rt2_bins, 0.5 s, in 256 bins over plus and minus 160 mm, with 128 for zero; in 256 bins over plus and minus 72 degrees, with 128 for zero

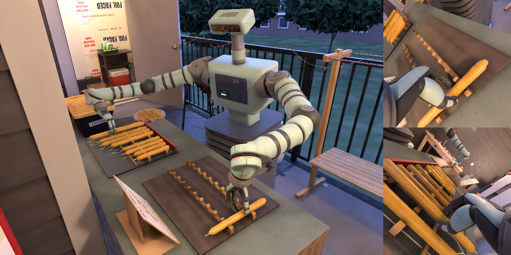R 566 -394 909, 1 18 -98, 18 97 17, 15, tips 14 25 104, 18 52 105, 4 53 105. L 575 390 897, 8 40 -91, 18 90 40, 28, tips 13 -19 104, 18 -59 106, 3 -59 106. Base. Camera 1080 711 1468, -63 -64 -44, -70 71 -4

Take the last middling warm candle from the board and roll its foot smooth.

0 128 128 120 128 127 127 253 128 128 128 128 128 128 128 128 128 129 129 125 128 128 128 167 128 128 128 128 128 128 128 128 128 128 128 128
